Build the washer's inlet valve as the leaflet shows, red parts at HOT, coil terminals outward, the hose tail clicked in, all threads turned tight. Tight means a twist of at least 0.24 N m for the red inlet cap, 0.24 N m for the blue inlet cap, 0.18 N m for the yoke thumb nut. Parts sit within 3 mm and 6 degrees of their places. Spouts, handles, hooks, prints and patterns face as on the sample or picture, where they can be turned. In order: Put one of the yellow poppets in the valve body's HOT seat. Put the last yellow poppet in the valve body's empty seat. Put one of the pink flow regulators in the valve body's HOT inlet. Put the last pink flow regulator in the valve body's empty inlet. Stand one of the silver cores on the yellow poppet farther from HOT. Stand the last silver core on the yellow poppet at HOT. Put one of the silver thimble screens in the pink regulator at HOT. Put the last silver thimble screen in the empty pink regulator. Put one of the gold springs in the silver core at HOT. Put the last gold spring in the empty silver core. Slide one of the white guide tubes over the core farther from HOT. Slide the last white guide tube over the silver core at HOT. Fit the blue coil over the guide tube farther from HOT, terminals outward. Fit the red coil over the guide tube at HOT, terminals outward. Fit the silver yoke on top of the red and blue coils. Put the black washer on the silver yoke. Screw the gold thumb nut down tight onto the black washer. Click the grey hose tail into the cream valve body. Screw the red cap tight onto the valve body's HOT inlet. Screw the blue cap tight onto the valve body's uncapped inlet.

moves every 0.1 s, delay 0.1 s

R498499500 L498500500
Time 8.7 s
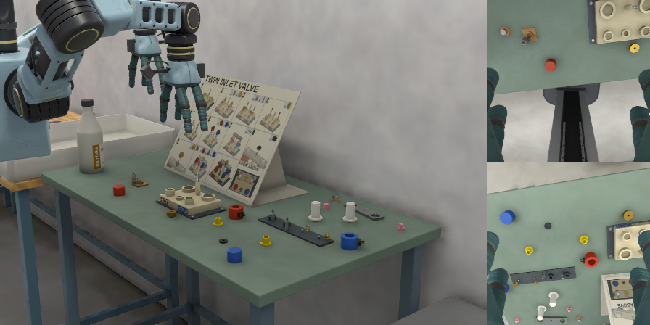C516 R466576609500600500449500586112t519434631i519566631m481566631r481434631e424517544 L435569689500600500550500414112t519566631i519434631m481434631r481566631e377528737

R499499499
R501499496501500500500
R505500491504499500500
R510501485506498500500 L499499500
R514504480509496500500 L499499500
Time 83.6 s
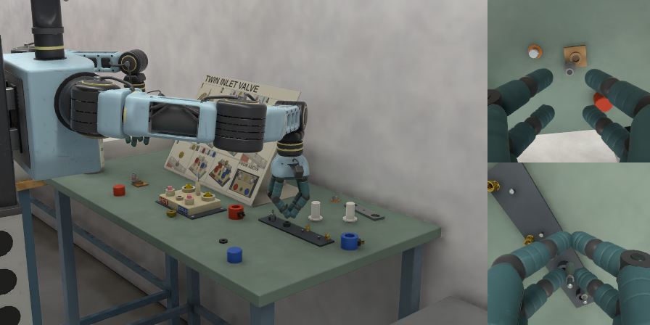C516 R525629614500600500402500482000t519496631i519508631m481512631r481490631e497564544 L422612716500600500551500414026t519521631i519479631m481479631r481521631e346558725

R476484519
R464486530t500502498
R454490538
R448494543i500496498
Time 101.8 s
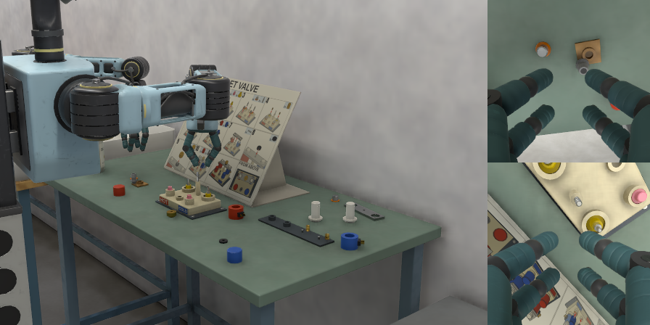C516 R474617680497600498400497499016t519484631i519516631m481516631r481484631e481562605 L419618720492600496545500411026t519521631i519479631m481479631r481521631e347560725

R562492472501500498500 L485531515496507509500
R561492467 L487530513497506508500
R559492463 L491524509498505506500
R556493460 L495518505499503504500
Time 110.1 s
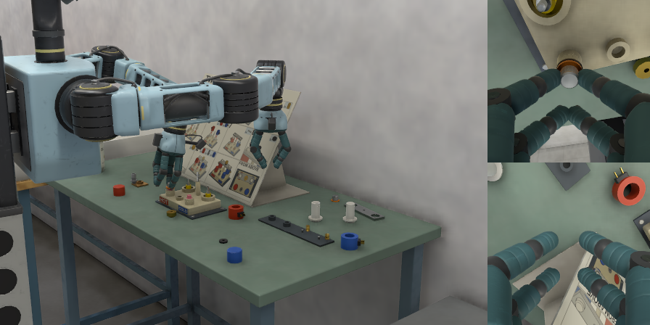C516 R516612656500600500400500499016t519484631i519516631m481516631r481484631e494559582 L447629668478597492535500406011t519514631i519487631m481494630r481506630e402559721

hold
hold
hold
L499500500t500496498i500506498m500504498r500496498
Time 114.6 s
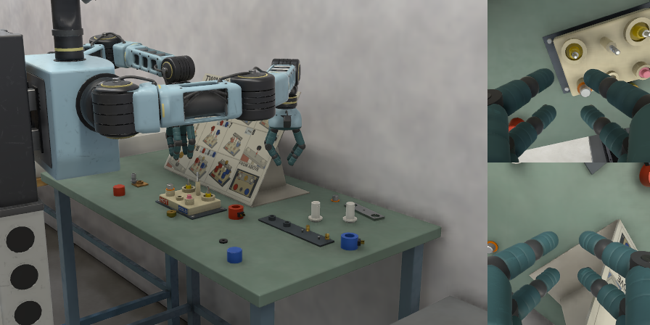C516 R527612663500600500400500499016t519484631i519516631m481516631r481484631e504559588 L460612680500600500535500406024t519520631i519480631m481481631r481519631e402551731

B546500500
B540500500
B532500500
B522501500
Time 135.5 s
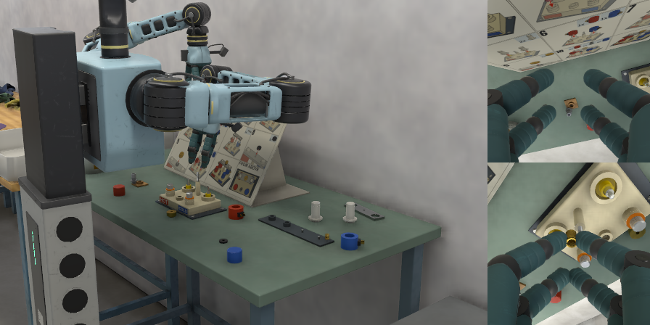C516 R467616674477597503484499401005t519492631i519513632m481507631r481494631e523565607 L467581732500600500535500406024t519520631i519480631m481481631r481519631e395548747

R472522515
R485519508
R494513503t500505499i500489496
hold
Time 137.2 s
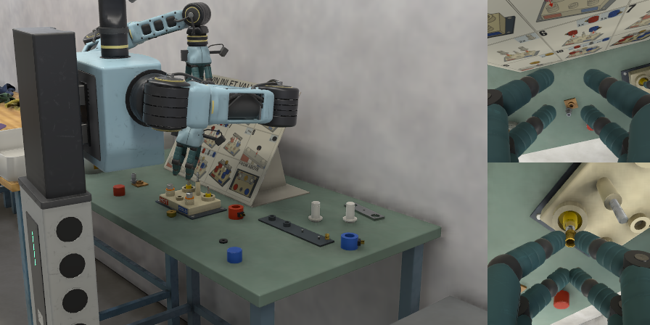C516 R458626679476597504484500401005t518491633i519512632m481507631r481494631e517569616 L467581732500600500535500406024t519520631i519480631m481481631r481519631e395548747

Rt500507497
hold
R500500498
hold
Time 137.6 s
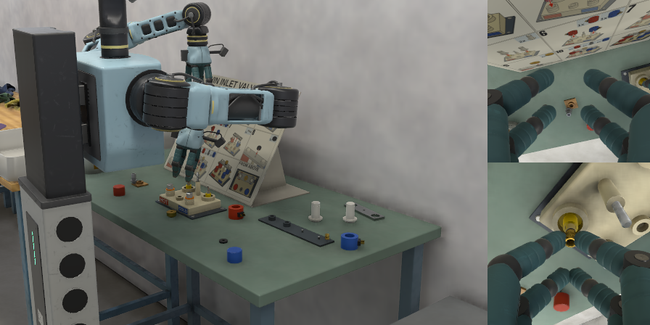C516 R458627680476597504484501401005t518491632i519512632m481507631r481494631e517570616 L467581732500600500535500406024t519520631i519480631m481481631r481519631e395548747

hold
hold
R500500499t500505498i500492497m500496498r500504498
R500501499t500502499i500497499m500498499r500502499
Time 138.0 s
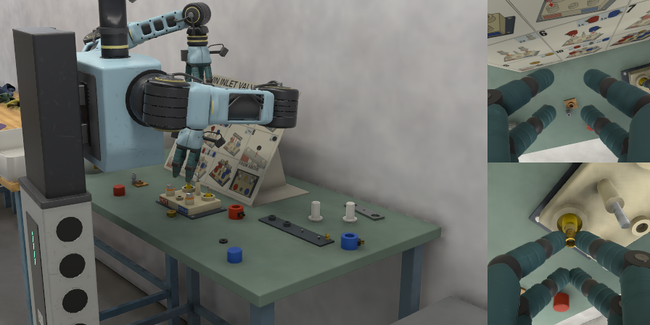C516 R458627679476597504484501401005t518491632i519512632m481507631r481494631e517570616 L467581732500600500535500406024t519520631i519480631m481481631r481519631e395548747

Rt500499500i500501500m500501500r500499500
Rt500497500i500503500m500503500r500497500
R499496499t500495500i500505500m500505500r500495500
R499492499t500491499i500508499m500508500r500491500
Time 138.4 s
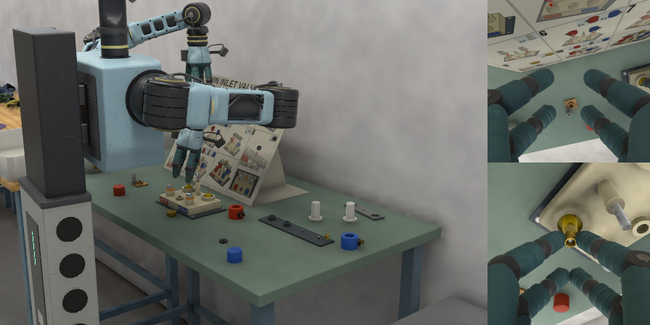C516 R458627679476597504484501401007t518490632i519513632m481508631r481493631e517570616 L467581732500600500535500406024t519520631i519480631m481481631r481519631e395548747

R499485499t500494499i500505499
R500480499t500497499i500500499
R500480498
R500484498i500497500
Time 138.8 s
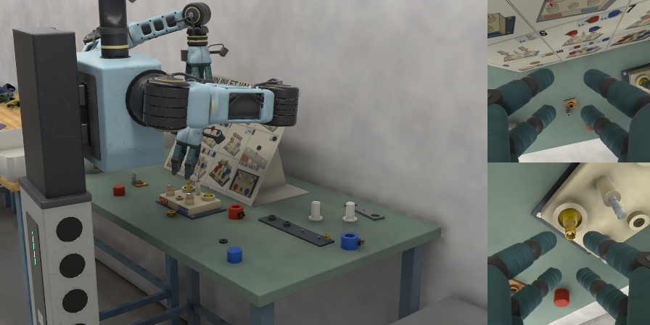C516 R458624680476597505484501401021t519482632i519519631m481515631r481485631e518568616 L467581732500600500535500406024t519520631i519480631m481481631r481519631e395548747

R500490499t500501500
hold
hold
hold
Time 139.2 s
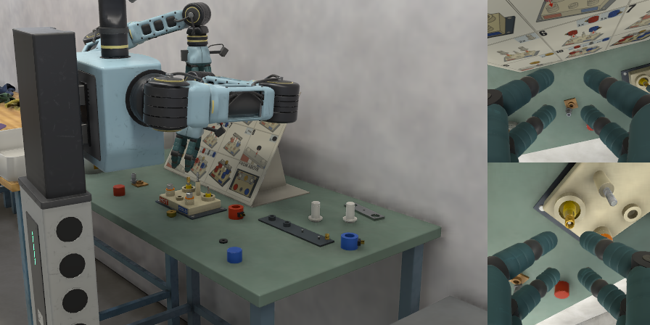C516 R458620679476597505484501401017t519483631i519517631m481516631r481484631e518567616 L467581732500600500535500406024t519520631i519480631m481481631r481519631e395548747

hold
R501495497t500499500i500501500m500502500r500498500
R503490494500499500500
R512486485r500499500
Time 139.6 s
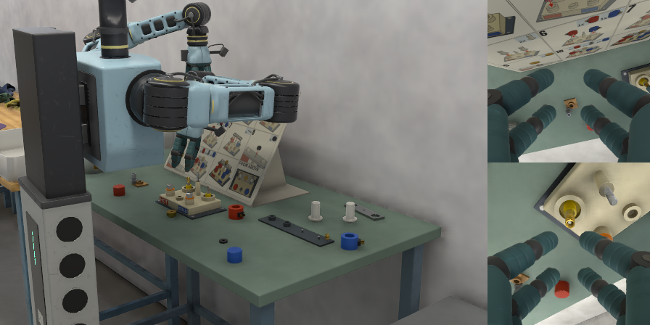C516 R458619679476597504484501401017t519484631i519517631m481516631r481484631e518567616 L467581732500600500535500406024t519520631i519480631m481481631r481519631e395548747

R521485474500498500500
R532488461500498500500
R540492452500497500500
R545495446500497500500
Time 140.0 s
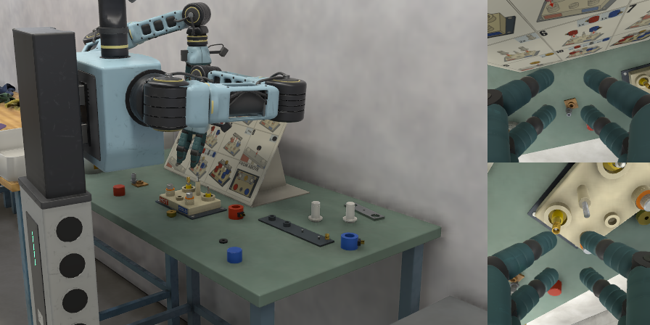C516 R464615673476597504485501401019t519483631i519517631m481518631r481482631e522565609 L467581732500600500535500406024t519520631i519480631m481481631r481519631e395548747

R547497444499497500500
R547499443499496500500
R548500443
R549500444499496500500
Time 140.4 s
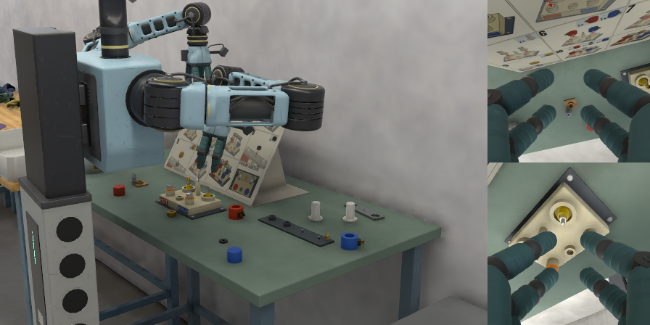C516 R477614658476597504488501401019t519483631i519517631m481518631r481482631e529565587 L467581732500600500535500406024t519520631i519480631m481481631r481519631e395548747

R551500445499496500500
R553500447499496500500e490494431
R555500449
R556500451499497500500
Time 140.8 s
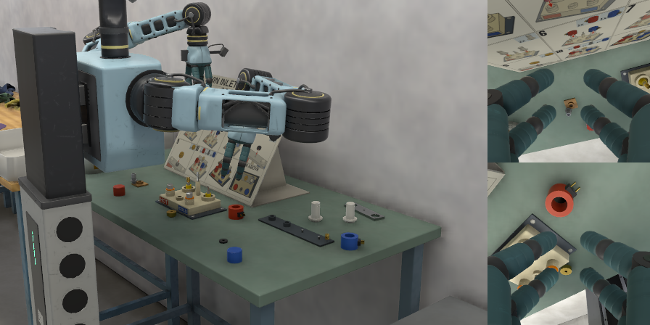C516 R492614641476597504491502400019t519483631i519517631m481518631r481482631e528565564 L467581732500600500535500406024t519520631i519480631m481481631r481519631e395549747

R558500453499497500500
R559500455499496499500
R560501456499496499500
R560503457499496499500
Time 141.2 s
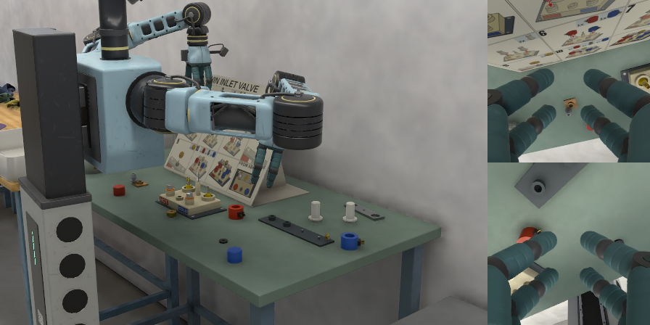C516 R512614624475597502495501400019t519483631i519517631m481518631r481482631e522564547 L467580732500600500535500406024t519520631i519480631m481481631r481519631e395549747

R560507457
R558516460499497499500e491499486
R552527463499497499500
R539537471
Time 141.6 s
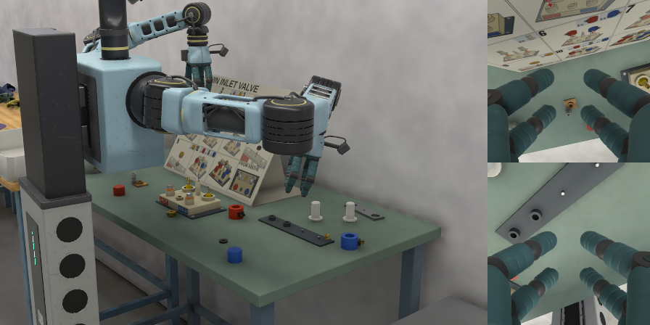C516 R531616611475597501499501400019t519483631i519517631m481518631r481482631e518564539 L467580732500600500535500406024t519520631i519480631m481481631r481519631e395549747

R526542480499498499500
R514537489
R506528494
R502517497
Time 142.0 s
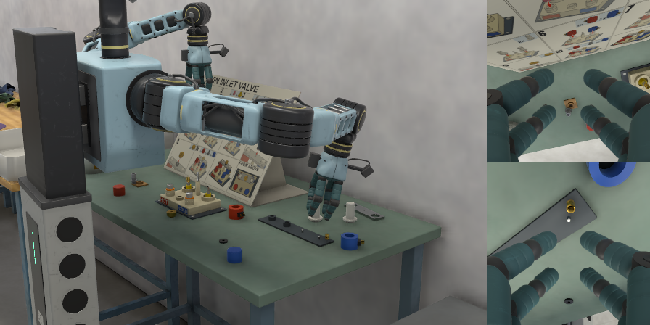C516 R541626604475597500501500400019t519483631i519517631m481518631r481482631e517566538 L467580732500600500535500406024t519520631i519480631m481481631r481519631e395548747

hold
hold
hold
R499500500
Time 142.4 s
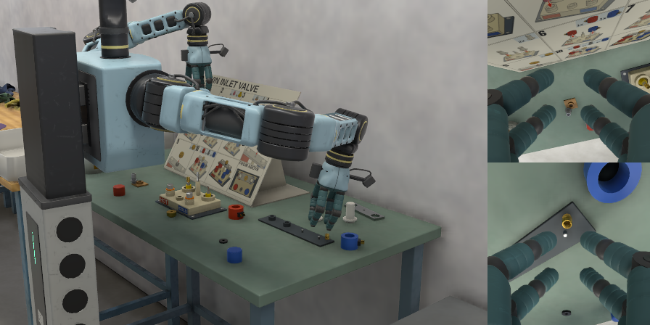C516 R542632603476597499501500400019t519483631i519517631m481518631r481482631e517567538 L467580732500600500535500406024t519520631i519480631m481481631r481519631e395548747

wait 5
R499499500
hold
hold
R499503501
R498506501
R498512500
